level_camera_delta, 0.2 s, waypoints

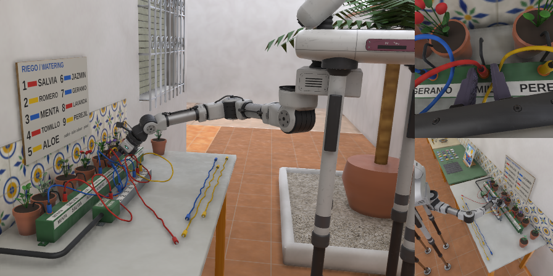R -387 498 1624, -70 71 1, 0 -1 100, 22. Base. Camera 592, 1 23 97, 100 -2 0

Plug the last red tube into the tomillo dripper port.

R500502499500500500505 B500500500
